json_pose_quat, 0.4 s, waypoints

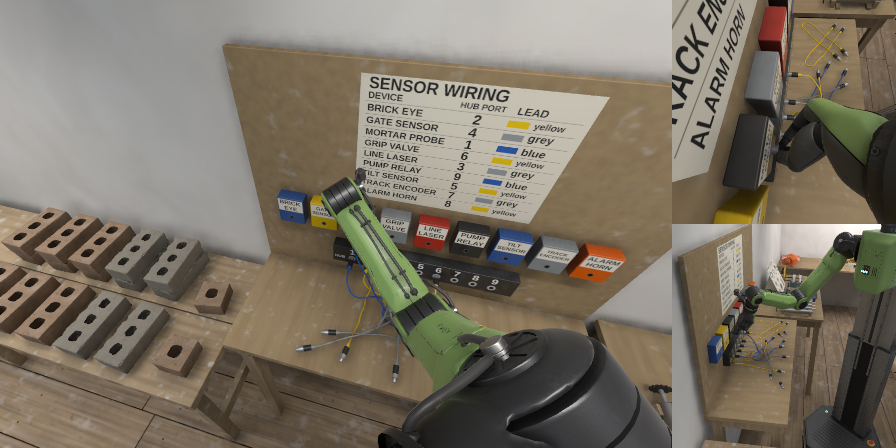R 544 -406 1068, 62 -14 -77, -74 -43 -52, 1, tips 14 37 123, 16 59 126, 7 45 63, -10 43 56. Base. Head -34 46. Camera 113 -43 1675, 58 -39 -72, -56 -83 0
{"arm": {"position": [0.544, -0.406, 1.068], "rotation": [0.120, -0.783, 0.520, -0.319], "gripper": 0.001, "thumb": [0.014, 0.037, 0.123], "index": [0.016, 0.059, 0.126], "middle": [0.007, 0.045, 0.063], "ring": [-0.010, 0.043, 0.056]}, "base": [0.000, 0.000, 0.000], "head": [-0.599, 0.800]}

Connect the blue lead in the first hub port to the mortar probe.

{"arm": {"position": [0.549, -0.410, 1.066], "rotation": [0.124, -0.782, 0.519, -0.322], "gripper": 0.000, "thumb": [0.020, 0.070, 0.106], "index": [0.023, 0.021, 0.105]}}
